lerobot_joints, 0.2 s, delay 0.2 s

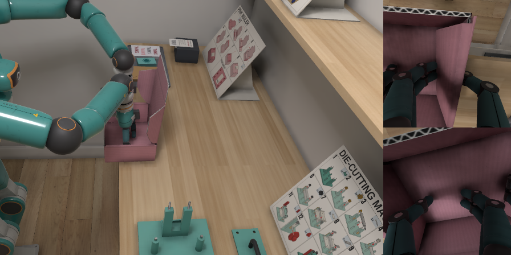R joints 81 27 -67 80 67 -85 -16, 520 -14 841, 13 1 -99, 12 99 3, 53, tips 0 -36 145, 12 34 147, -12 34 146. L joints 89 47 -85 89 86 -72 -26, 508 130 843, 5 -1 -100, -4 100 -1, 32, tips 0 23 145, 12 -26 146, -12 -26 146. Torso joints 471. Base. Camera 470 -1025 1723, 20 76 -62, 98 -15 13
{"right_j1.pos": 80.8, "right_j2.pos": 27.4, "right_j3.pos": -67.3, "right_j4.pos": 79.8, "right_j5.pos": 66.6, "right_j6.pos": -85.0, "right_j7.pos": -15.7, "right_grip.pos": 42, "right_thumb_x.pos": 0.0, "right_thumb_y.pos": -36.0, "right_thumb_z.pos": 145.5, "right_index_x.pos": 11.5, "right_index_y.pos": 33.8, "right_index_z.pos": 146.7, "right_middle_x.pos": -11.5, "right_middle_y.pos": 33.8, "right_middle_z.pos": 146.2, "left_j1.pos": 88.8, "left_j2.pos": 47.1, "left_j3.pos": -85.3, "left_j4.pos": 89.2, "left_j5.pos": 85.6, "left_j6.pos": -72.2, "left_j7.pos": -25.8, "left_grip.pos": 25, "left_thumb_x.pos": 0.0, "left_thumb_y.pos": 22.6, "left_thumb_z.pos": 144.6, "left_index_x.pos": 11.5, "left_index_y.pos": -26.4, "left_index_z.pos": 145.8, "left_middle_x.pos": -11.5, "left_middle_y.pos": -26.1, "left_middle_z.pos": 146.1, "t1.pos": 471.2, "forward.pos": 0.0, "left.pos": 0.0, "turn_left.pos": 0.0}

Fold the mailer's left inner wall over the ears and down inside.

{"right_j1.pos": 80.2, "right_j2.pos": 26.9, "right_j3.pos": -68.1, "right_j4.pos": 79.1, "right_j5.pos": 65.9, "right_j6.pos": -84.1, "right_j7.pos": -15.9, "right_grip.pos": 48, "right_thumb_x.pos": 0.0, "right_thumb_y.pos": -37.1, "right_thumb_z.pos": 146.1, "right_index_x.pos": 11.5, "right_index_y.pos": 46.6, "right_index_z.pos": 149.2, "right_middle_x.pos": -11.5, "right_middle_y.pos": 34.2, "right_middle_z.pos": 146.3, "left_j1.pos": 88.9, "left_j2.pos": 47.2, "left_j3.pos": -85.1, "left_j4.pos": 89.1, "left_j5.pos": 85.8, "left_j6.pos": -71.9, "left_j7.pos": -26.2, "left_grip.pos": 9, "left_thumb_x.pos": 0.0, "left_thumb_y.pos": 9.7, "left_thumb_z.pos": 140.4, "left_index_x.pos": 11.5, "left_index_y.pos": -21.0, "left_index_z.pos": 145.1, "left_middle_x.pos": -11.5, "left_middle_y.pos": -19.0, "left_middle_z.pos": 145.0, "t1.pos": 470.0, "forward.pos": 0.1, "left.pos": -0.1, "turn_left.pos": 0.0}
